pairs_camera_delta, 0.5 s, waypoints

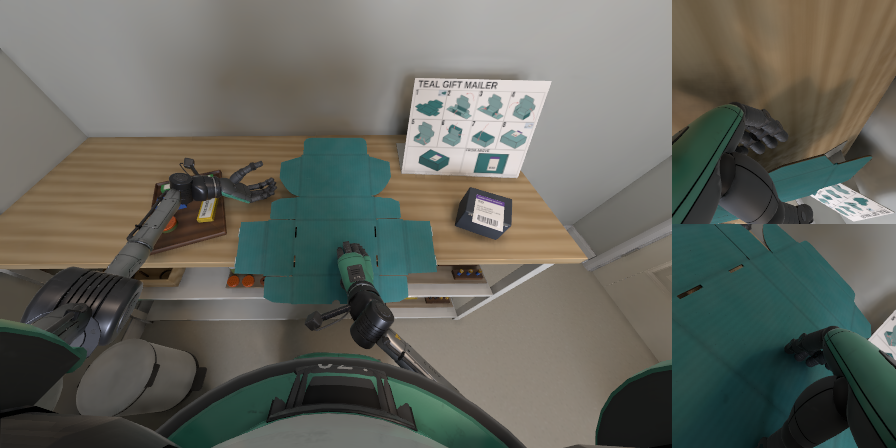R 27 125 601, -1 25 97, -18 -95 25, 96, tips 15 -13 123, 21 106 124, 4 107 125, -13 107 122, -28 104 102. L -219 -155 692, 87 -49 8, -15 -41 -90, 70, tips 15 -4 124, 21 -89 126, 4 -90 125, -12 -90 122, -28 -91 108. Base. Head 2 50. Camera 561, 0 -60 -80

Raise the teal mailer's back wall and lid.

R: position x=+0 y=+0 z=+1 rotation rx=-0.1 ry=+0.0 rz=+0.0 thumb thumb_x=+0 thumb_y=+1 thumb_z=+0 index index_x=+0 index_y=-1 index_z=+0 middle middle_x=+0 middle_y=-1 middle_z=+0 ring ring_x=+0 ring_y=+0 ring_z=+0 little little_x=+0 little_y=+0 little_z=+0 | L: position x=+51 y=-2 z=-1 rotation rx=+0.0 ry=+3.1 rz=+5.4 grip=+1 thumb thumb_x=+0 thumb_y=+0 thumb_z=+0 index index_x=+0 index_y=+1 index_z=+0 middle middle_x=+0 middle_y=+0 middle_z=+0 ring ring_x=+0 ring_y=+0 ring_z=+0 little little_x=+0 little_y=+0 little_z=+0 | base forward=+0 left=+0 turn_left=+0.0
